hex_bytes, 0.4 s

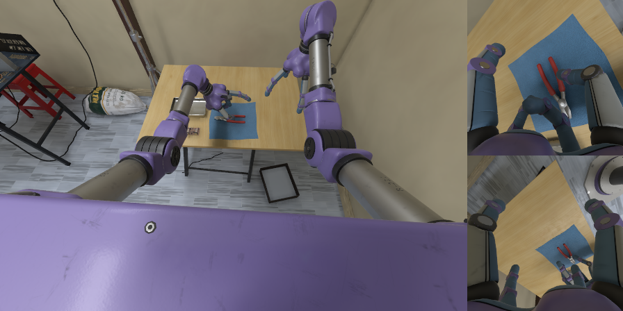R 255 551 625, 0 100 0, -99 0 -11, 195, tips 0 -110 179, 109 0 179, 0 109 179, -109 0 179. L -15 720 669, 55 83 11, 20 0 -98, 71, tips 0 45 179, 110 0 179, 0 -45 179, 26 0 113. Camera 791, 0 88 48, 100 0 0

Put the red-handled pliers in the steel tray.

8008008008008008000008008008008008008008008008008008008007458599987EC7B882CA34800800800800800800800800800800800800
